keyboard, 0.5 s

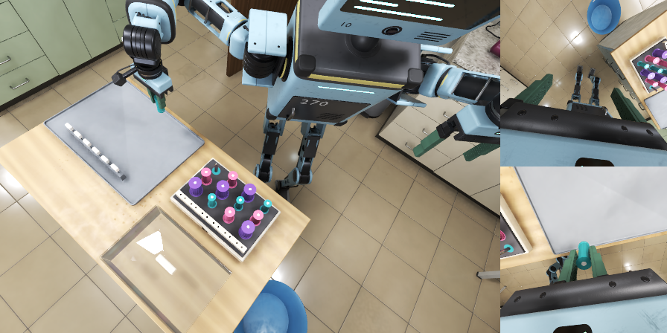R -203 640 545, -1 100 0, -78 -1 63, 23. L 475 408 277, 0 100 0, -100 0 1, 110. Base. Camera 1692, 12 88 46, 99 -13 0

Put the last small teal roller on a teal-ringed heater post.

R> d89 r1 s79 x11
